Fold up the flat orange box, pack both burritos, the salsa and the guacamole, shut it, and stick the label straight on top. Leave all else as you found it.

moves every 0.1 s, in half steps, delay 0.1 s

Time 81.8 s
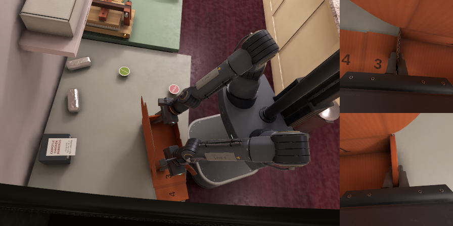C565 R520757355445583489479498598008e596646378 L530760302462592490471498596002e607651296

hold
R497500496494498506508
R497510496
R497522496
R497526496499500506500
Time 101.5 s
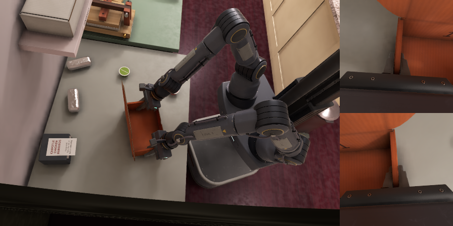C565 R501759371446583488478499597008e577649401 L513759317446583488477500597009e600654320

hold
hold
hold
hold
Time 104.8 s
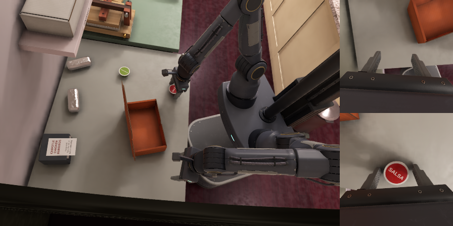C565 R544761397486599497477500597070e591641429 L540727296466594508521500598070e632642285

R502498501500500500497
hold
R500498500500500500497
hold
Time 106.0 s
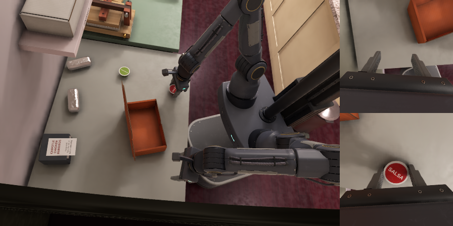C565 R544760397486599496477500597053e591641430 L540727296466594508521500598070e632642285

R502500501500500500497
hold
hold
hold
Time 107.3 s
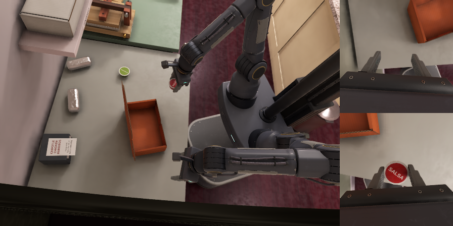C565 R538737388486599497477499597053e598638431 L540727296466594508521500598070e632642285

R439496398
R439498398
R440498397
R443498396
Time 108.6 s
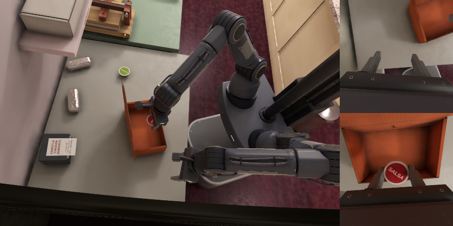C565 R518739346486599497477499597053e574651402 L540727296466594508521500598070e632642285

R503498504
hold
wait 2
R500532500
R500566500498500499500
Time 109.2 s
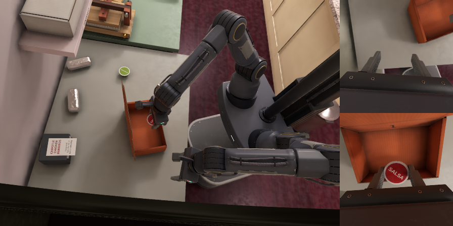C565 R518739347486599497477499597053e574651402 L540727296466594508521500598070e632642285

R500582500
R503574499
R502554501e478524490
R502532501500502500507
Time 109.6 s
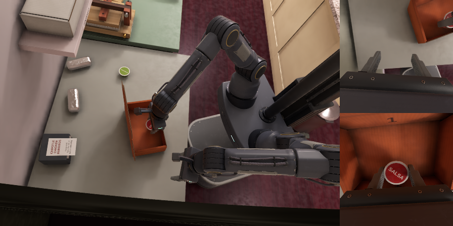C565 R518757346487599497477500597053e569657398 L540727296466594508521500598070e632642285

R502514501
hold
hold
hold
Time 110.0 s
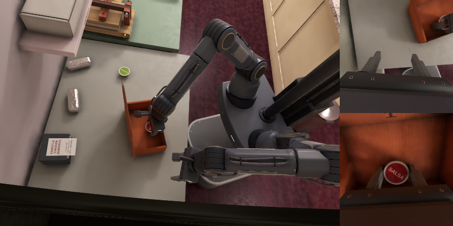C565 R518760346487599497478500598060e568658398 L540727296466594508521500598070e632642285

hold
R502454501
R502410501500500500520
R501390503
R495404513499498502500 L502498501
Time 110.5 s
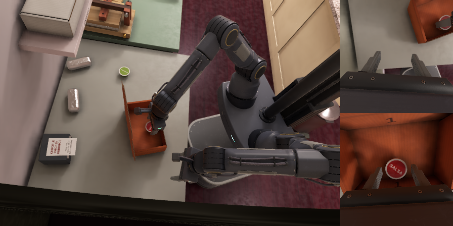C565 R518750346487599497478500598073e571654400 L540727296466594508521500598070e632642285

R475440550500500504500
R454480589498500508500
R444500611498500508500
R443502612497500510500
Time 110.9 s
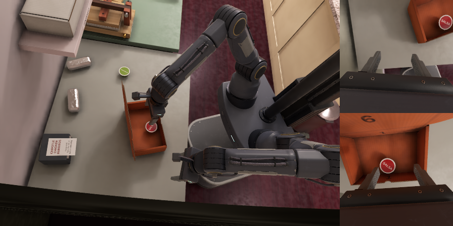C565 R512737356483599496478500597080e575650409 L540727296466594508521500598070e632642285

R444502615499500511500
R445502613499500511500
R444502611497500510500
R443500612497500510500
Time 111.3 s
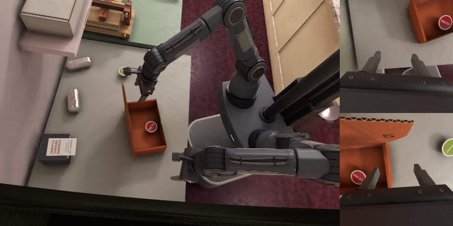C565 R498738384476597494477500597080e575650424 L540727296466594508521500598070e632642285

R443500612499500511500
R446506607499500511500
R451530598498500512500e482530545
R457550583498500512500
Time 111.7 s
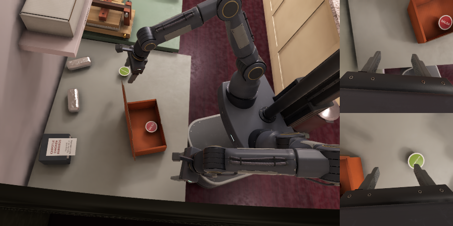C565 R486739408468595492477500597080e573654434 L540727296466594508521500598070e632642285

R474538552500500509500
hold
hold
hold
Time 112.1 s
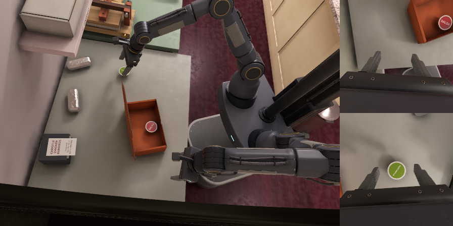C565 R481746417464593491477500597080e571657437 L540727296466594508521500598070e632642285

hold
hold
R503498499
R504498497
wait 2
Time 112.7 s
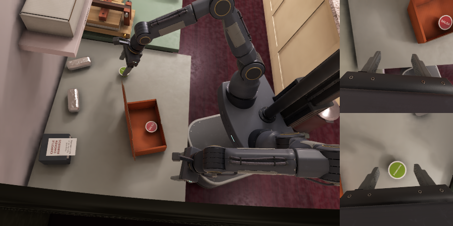C565 R481746416464593492477500597080e572657436 L540727296466594508521500598070e632642285

hold
R502532501
R501564503499500502497
R501570503
R501550498
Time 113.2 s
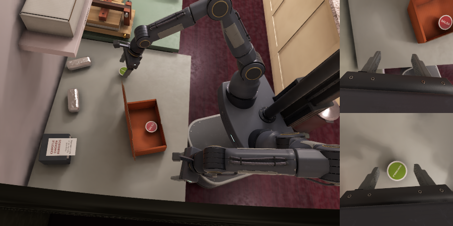C565 R481755417463593491477500597080e568661437 L540727296466594508521500598070e632642285

R503526499500500500497
hold
R503500499500500500497
hold
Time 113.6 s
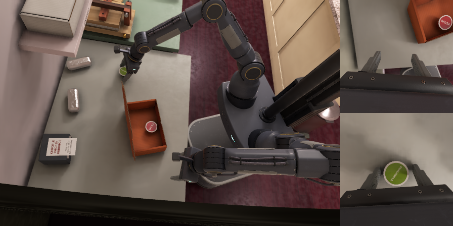C565 R481760417463593491477500597071e566662436 L540727296466594508521500598070e632642285

R503498499500500500497
hold
R502498501500500500497
hold
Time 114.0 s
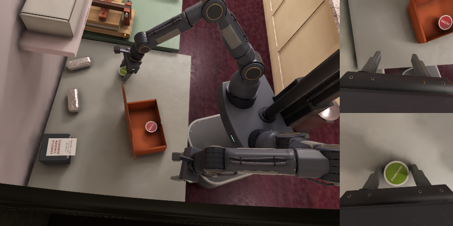C565 R481760417463593491477500597065e566662436 L540727296466594508521500598070e632642285

R501498498500500500497
hold
R502498501500500500497
R502498501
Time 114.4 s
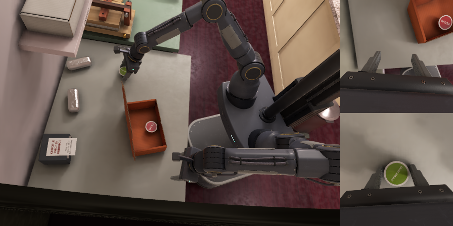C565 R481760417463593491477500597059e566662436 L540727296466594508521500598070e632642285

R502498501500500500497
hold
R503498499500500500497
hold
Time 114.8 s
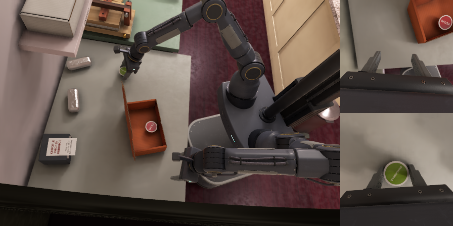C565 R481760417464593491477500597053e566662436 L540727296466594508521500598070e632642285

R501498498500500500497
hold
hold
R502498501
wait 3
R503486499
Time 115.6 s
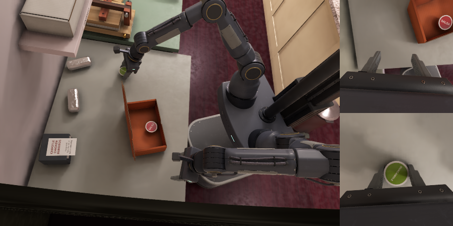C565 R481760417464593491477500597052e566662436 L540727296466594508521500598070e632642285

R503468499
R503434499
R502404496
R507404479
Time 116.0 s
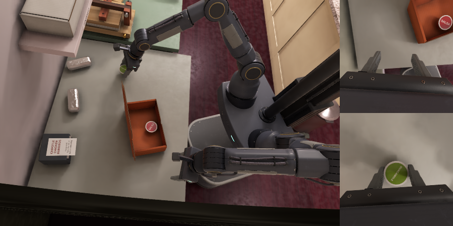C565 R481753417464593491477500597052e569659436 L540727296466594508521500598070e632642285

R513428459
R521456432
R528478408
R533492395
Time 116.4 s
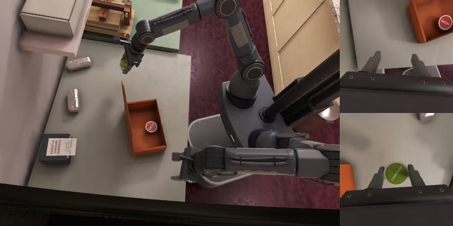C565 R483737408464593491477500597052e575653433 L540727296466594508521500598070e632642285

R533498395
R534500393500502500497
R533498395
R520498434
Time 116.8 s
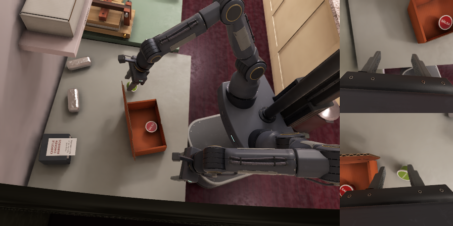C565 R491737382464593492478500598050e575650420 L540727296466594508521500598070e632642285

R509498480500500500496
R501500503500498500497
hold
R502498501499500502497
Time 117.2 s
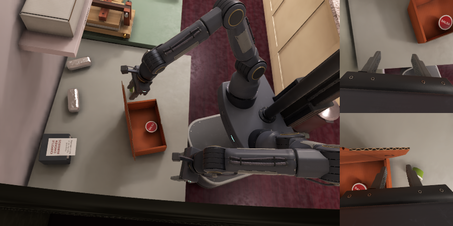C565 R493737377464593492478500597044e575649418 L540727296466594508521500598070e632642285

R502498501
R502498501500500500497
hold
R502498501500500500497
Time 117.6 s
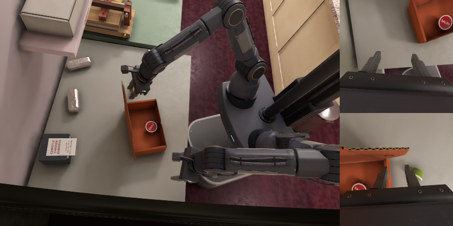C565 R492737377463593492478500597038e575649418 L540727296466594508521500598070e632642285

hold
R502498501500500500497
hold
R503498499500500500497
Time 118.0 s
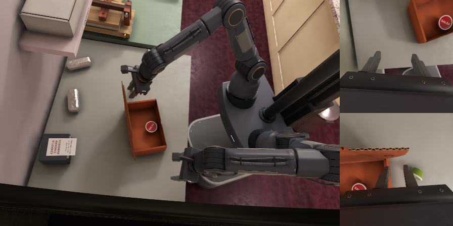C565 R492737377463593492478500597032e576649418 L540727296466594508521500598070e632642285

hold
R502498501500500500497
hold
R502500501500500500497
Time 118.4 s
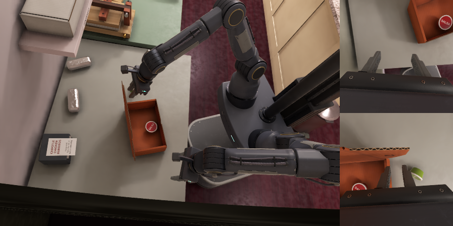C565 R492736377463593492478500597026e576649418 L540727296466594508521500598070e632642285

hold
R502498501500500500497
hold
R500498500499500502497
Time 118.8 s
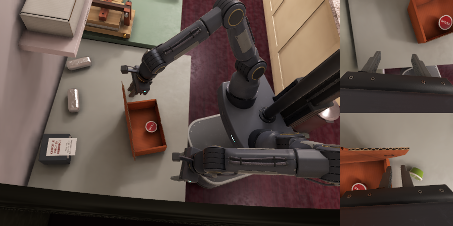C565 R492737377463593492478500597020e575649418 L540727296466594508521500598070e632642285

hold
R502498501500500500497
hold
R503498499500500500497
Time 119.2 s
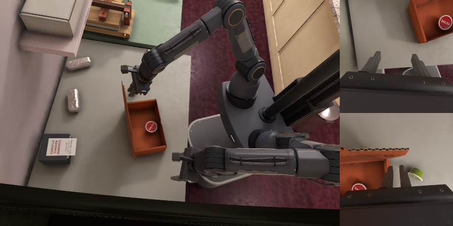C565 R492737377463593491478500597014e576649418 L540727296466594508521500598070e632642285

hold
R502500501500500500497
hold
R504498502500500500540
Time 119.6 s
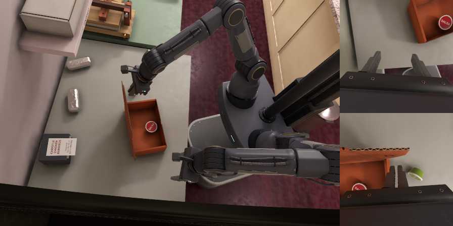C565 R492737377463593491478500597006e575649418 L540727296466594508521500598070e632642285

R508502514500500500540
R513506530500500500540
R516508538500500500540
R516510538500500500540
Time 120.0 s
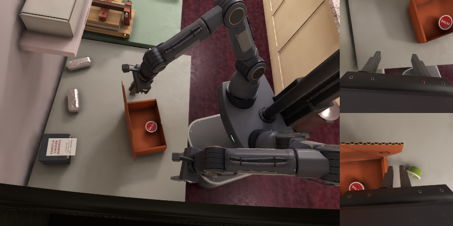C565 R494738381463593491478500597028e577648421 L540727296466594508521500598070e632642285

R515510535500500500540
R516508538500500500530
R517508536
R517508536
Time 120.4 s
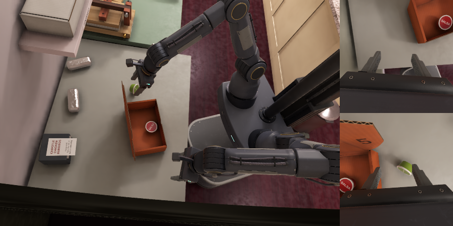C565 R497740388463593491478500597078e579647425 L540727296466594508521500598070e632642285

R517510536
R516510538
R516510538
R515510535
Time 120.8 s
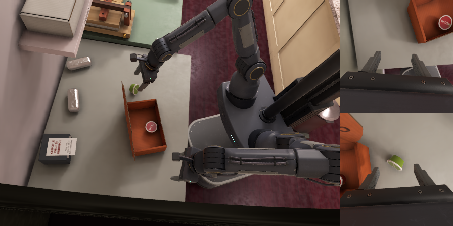C565 R500743397463593491478500597079e583646430 L540727296466594508521500598070e632642285

R510524524
R501538510
R497540505
R493530505
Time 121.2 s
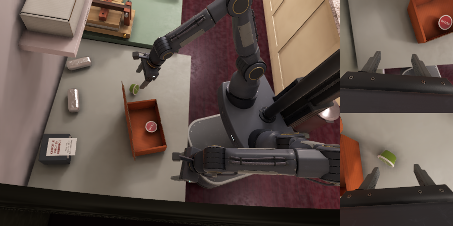C565 R501749401464593491477500597079e580648430 L540727296466594508521500598070e632642285

R487516507
R484504509
R484500509
R483498511
